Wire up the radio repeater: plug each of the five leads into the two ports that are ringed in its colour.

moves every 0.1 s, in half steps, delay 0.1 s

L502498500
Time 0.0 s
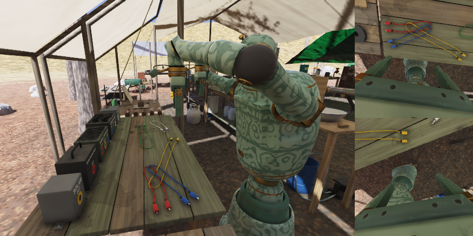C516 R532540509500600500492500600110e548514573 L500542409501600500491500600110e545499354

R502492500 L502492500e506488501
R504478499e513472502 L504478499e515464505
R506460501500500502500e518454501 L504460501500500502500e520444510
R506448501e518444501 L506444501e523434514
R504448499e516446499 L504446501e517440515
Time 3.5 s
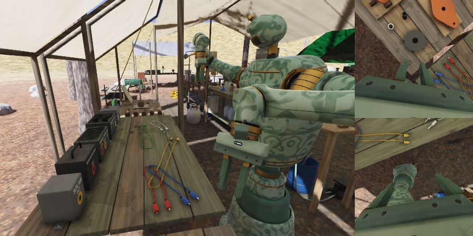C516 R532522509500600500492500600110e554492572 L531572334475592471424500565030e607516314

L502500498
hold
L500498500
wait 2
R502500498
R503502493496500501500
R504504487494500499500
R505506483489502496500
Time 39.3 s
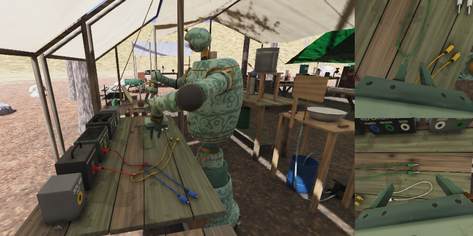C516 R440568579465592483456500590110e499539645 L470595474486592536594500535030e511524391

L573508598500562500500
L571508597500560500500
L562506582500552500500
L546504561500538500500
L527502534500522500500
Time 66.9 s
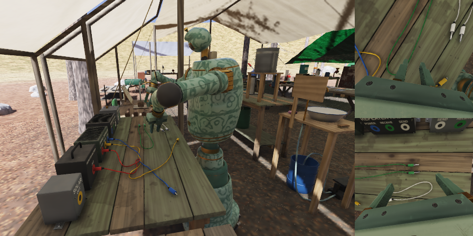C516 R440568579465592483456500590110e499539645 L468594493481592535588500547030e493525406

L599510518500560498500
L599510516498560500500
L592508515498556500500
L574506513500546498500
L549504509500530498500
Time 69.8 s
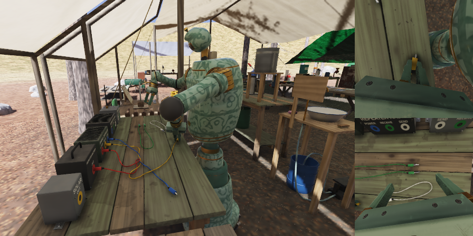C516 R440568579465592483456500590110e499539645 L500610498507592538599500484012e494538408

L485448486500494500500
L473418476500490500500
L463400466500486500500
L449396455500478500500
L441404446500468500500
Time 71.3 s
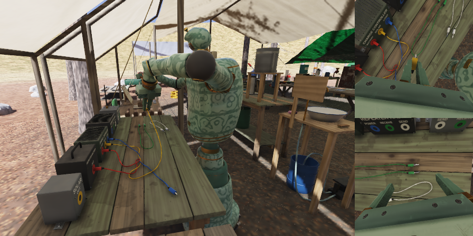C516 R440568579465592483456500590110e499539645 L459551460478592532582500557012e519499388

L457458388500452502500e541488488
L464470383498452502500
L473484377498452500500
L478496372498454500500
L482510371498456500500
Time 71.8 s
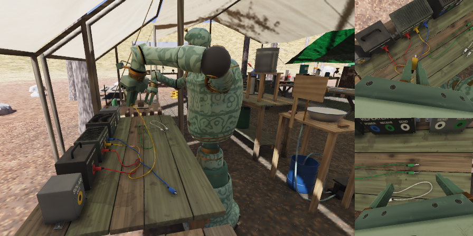C516 R440568579465592483456500590110e499539645 L448541431466592521552499586012e529497384

L487524372498458500500
L490540378500460500500
L491556384500464500500
L492568392498468500500e513524494
L495580397498472500500e509524494
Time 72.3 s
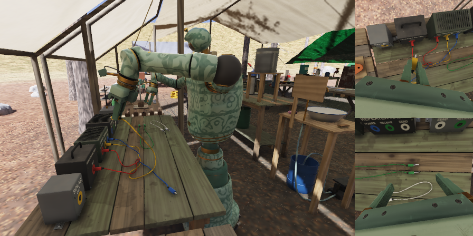C516 R440568579465592483456500590110e499539645 L443550396461592507515499599012e536505381

L499586407498476500500e504522497
L500592413498478500500
L500596414498480500500
L500598414498480500500
L498596415498480500500
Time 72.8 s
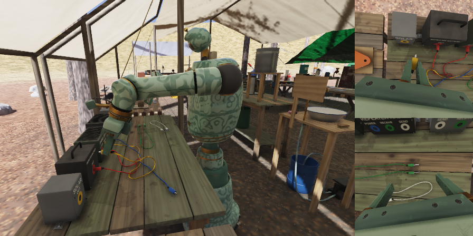C516 R440568579465592483456500590110e499539645 L443572372461592498494499600012e535511381

L499594419498480500500
L501576437498486500500
L500550457498490500500
L500526480
hold
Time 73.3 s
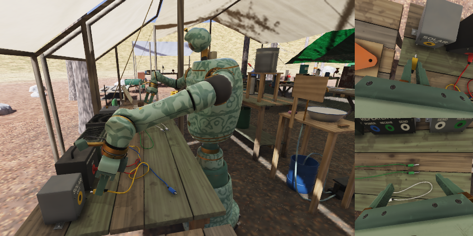C516 R440568579465592483456500590110e499539645 L443590356462592493480499598012e529517382

hold
hold
hold
hold
hold
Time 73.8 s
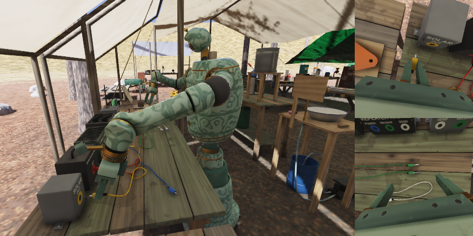C516 R440568579465592483456500590110e499539645 L443592355462592492480500598012e529518382

hold
hold
L500500502
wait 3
L489512516
L476528533
L465538543e464506513
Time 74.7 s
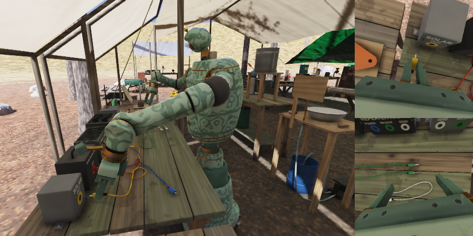C516 R440568579465592483456500590110e499539645 L442593356462592492480500598012e528518382

L461538544e458506516
L461530532
L465520519
L475508507
L486502501
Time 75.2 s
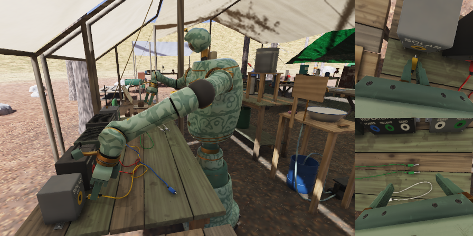C516 R440568579465592483456500590110e499539645 L432602366462592492480500598012e516521387

L494498499
hold
hold
hold
L500498500
L496498499
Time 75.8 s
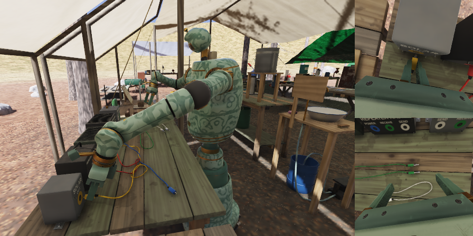C516 R440568579465592483456500590110e499539645 L430602366462592492480500598012e515521388

L491498498
L491500498
L491500496498500500500
L491500498
L487498498
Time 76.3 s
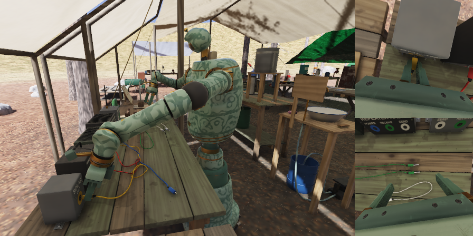C516 R440568579465592483456500590110e499539645 L429602365462592492480500598012e513522389

L485498497
L483498497
L481498497
L479500496
L477500494
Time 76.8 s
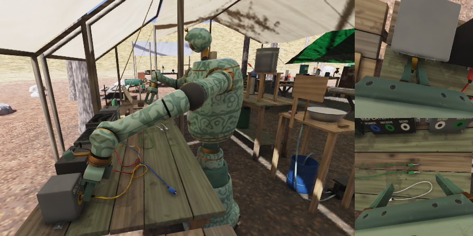C516 R440568579465592483456500590110e499539645 L428602365463593492480501598012e511523390

L479500496
hold
hold
hold
L489498498
L496498499
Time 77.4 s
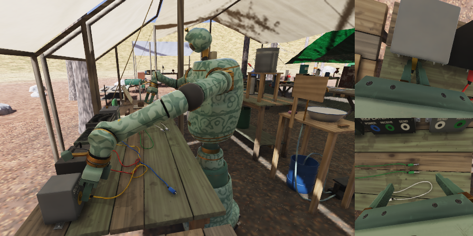C516 R440568580464592483456500590110e499539645 L427602364463593492480500598012e510524391

L500498500
L504498501
hold
hold
hold
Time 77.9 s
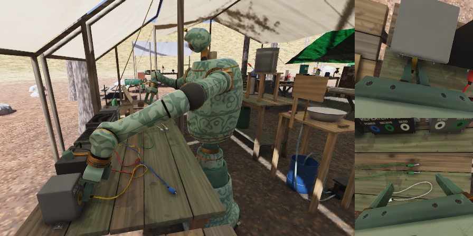C516 R439568579465592483457500590110e499539645 L427602364462592491480501598012e512523390

L502498502500500502518
hold
hold
hold
L506488501
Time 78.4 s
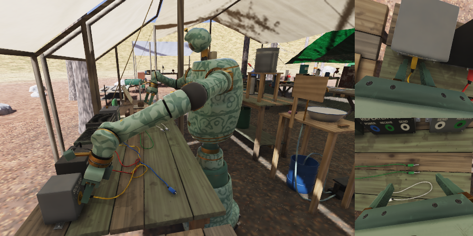C516 R440568579465592483456500590110e499539645 L427602365461592492480500598030e513523389

L515468503
L529444515500502500500
L545430534502504500500e566448472
L559434556502508498500
L564450574500510498500
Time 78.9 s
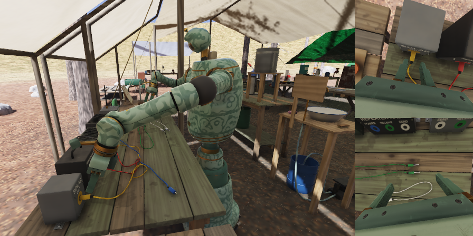C516 R440568579465592483456500590110e499539645 L433592368461592492481500598030e521516385

L567464585500512498500
L567468589502512500500
L568470591502512500500
L567472589502512498500
L568472591502512498500
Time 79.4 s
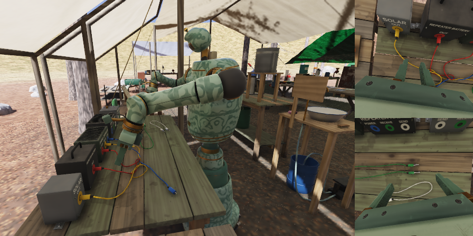C516 R440568579465592483456500590110e499539645 L450581389460592496490500600030e541512380

L566472592502512500500
L565472590502514500500
L568470591502514498500
L559474579500510498500
L543482559500508498500
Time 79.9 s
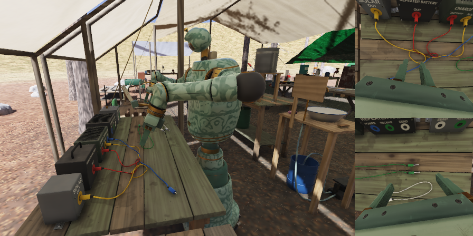C516 R440568579465592483456500590110e499539645 L469572414460592501502500600030e554515379

L525490534
L511496514
L503500504
hold
hold
B500501503
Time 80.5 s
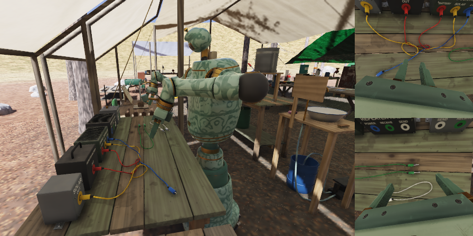C516 R440568579465592483456500590110e499539645 L473570420461592502505500600030e555515379

B499503512
L502500500 B499506526
B498510540
B497513552
B496515563
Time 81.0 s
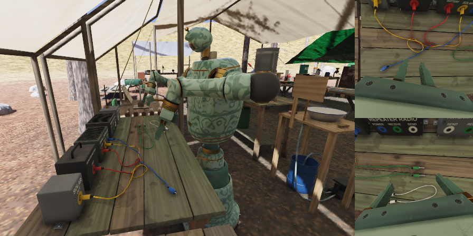C516 R437568570466592481450500587110e492539639 L481570413461592499498500600030e565515377

B496516571
B496518576
B495519579
B495519578
B495518574
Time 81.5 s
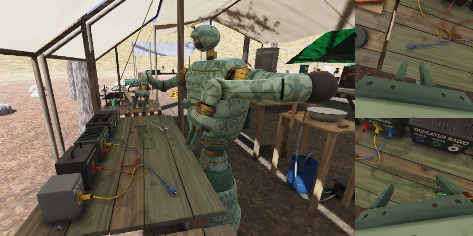C516 R432568530472592473430500571110e468539611 L515571389462592490473500596030e605515376

B496517570
B497514561
B497512550
B498509538
B499506525
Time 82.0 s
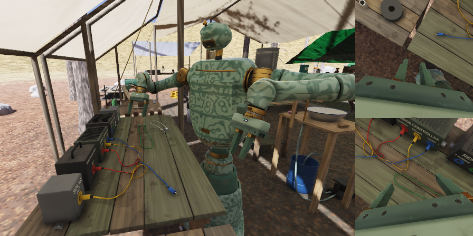C516 R437568494479592467415500553110e453539581 L550571376465592481451500587030e641515385

hold
hold
hold
hold
hold
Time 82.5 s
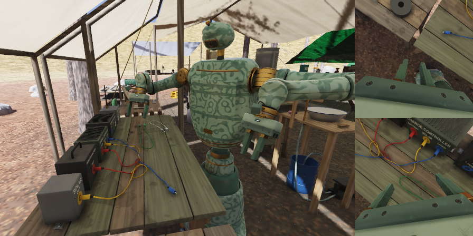C516 R439568487480592466413500549110e451539575 L557570375466592479447500585030e648515387

hold
hold
R512506479500492500495
R528512452500482500486
R544518421500474500500e483570410
